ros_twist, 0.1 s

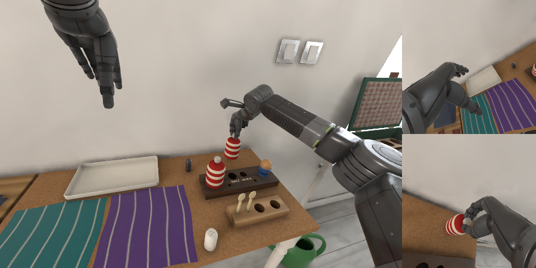R 693 -384 140, 0 0 -100, 97 -26 0, 15, tips 15 30 124, 24 61 125, 6 61 125, -10 41 57, -22 41 52. L 535 24 384, 0 0 -100, -100 0 0, 96, tips 15 12 123, 21 -106 124, 4 -106 125, -13 -107 122, -28 -104 102. Base. Head -19 19. Camera 187 -33 481, 80 -31 -51, -32 -94 6

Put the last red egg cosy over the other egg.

right_twist: {linear: {x: 0.001, y: -0.007, z: 0.135}, angular: {x: 0.00, y: 0.00, z: 0.00}}
right_gripper: {position: 0.001}
right_thumb: {thumb_x: 0.000, thumb_y: 0.000, thumb_z: 0.000}
right_index: {index_x: 0.000, index_y: 0.000, index_z: 0.000}
right_middle: {middle_x: 0.000, middle_y: 0.000, middle_z: 0.000}
right_ring: {ring_x: 0.000, ring_y: 0.000, ring_z: 0.000}
right_little: {little_x: 0.000, little_y: 0.000, little_z: 0.000}
left_twist: {linear: {x: 0.000, y: 0.000, z: 0.000}, angular: {x: 0.00, y: 0.00, z: 0.00}}
left_gripper: {position: 0.096}
left_thumb: {thumb_x: 0.000, thumb_y: 0.000, thumb_z: 0.000}
left_index: {index_x: 0.000, index_y: 0.000, index_z: 0.000}
left_middle: {middle_x: 0.000, middle_y: 0.000, middle_z: 0.000}
left_ring: {ring_x: 0.000, ring_y: 0.000, ring_z: 0.000}
left_little: {little_x: 0.000, little_y: 0.000, little_z: 0.000}
cmd_vel: {linear: {x: 0.000, y: 0.000}, angular: {z: 0.00}}
head: {pan: 0.00, tilt: 0.00}
